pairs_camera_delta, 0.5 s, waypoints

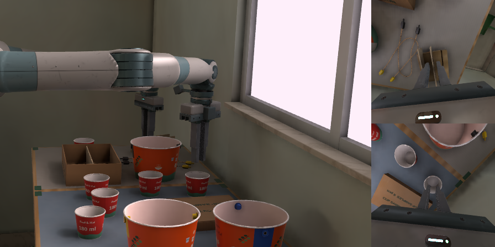R 38 101 1678, -5 98 20, 70 -11 71, 18. L -143 56 2116, -5 98 21, -60 -19 78, 24. Base. Camera 557, 5 -98 -21

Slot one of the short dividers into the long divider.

R: position x=+0 y=+0 z=+0 | L: position x=+0 y=+6 z=+1 rotation rx=+0.1 ry=+0.1 rz=-0.3 grip=-13 | base forward=+0 left=+0 turn_left=+0.0
